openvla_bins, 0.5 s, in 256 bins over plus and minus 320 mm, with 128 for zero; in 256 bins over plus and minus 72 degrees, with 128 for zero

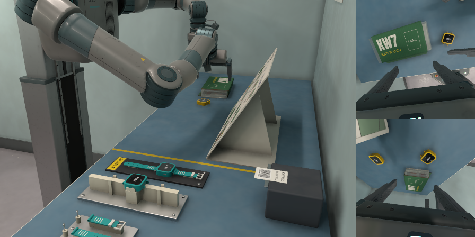R 150 -181 1391, 20 40 89, -96 -10 26, 128. L 92 -237 1523, 2 90 43, -36 41 -84, 120. Base. Camera 472, -1 -93 -38

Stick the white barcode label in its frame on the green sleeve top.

127 128 127 128 128 128 255 127 128 126 128 128 128 239 121 84 113
